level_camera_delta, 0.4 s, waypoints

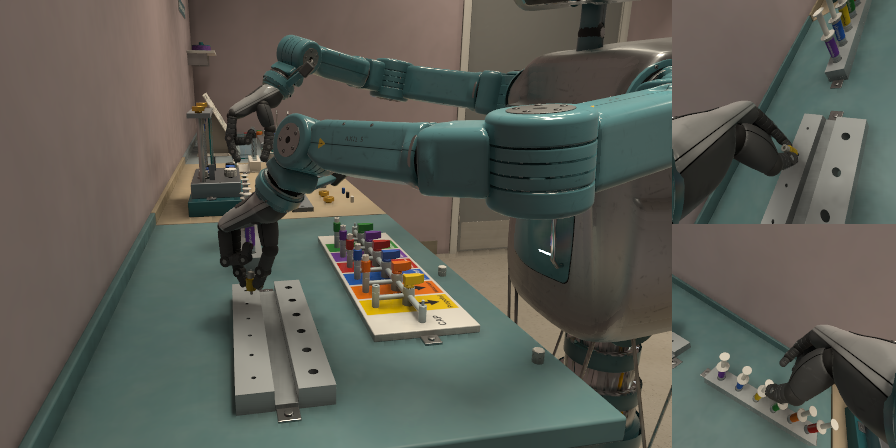R -162 142 1017, 5 97 -24, -98 0 -20, 21, tips 15 22 124, 15 72 125, 6 44 74. L -121 274 710, 0 100 0, 91 0 -41, 1, tips 15 -35 123, 16 -57 125, 7 -44 68. Base. Camera 335, 0 26 96, 100 0 0

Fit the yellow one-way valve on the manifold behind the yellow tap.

R500500500500500500501t500500500i500500500m500500500 L574476506500500500499t503477491i505524489m500500496 B500500500
